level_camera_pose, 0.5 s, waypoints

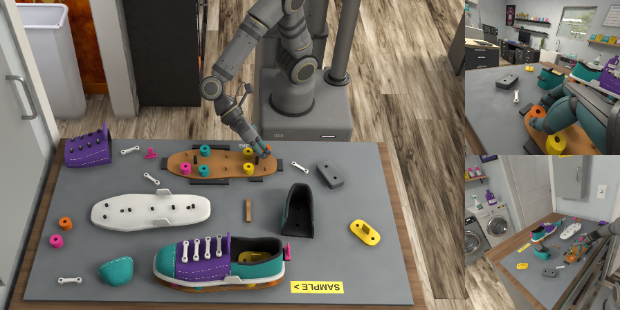R 97 1083 988, 56 83 3, 26 -14 -96, 19, tips 14 23 104, 17 55 105, 3 54 105. Base. Camera 1997, 1 75 67, 100 -1 0
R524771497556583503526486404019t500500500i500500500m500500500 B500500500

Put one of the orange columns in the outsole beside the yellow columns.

R524774497546588506527493404004t502519493i499485495m500493497
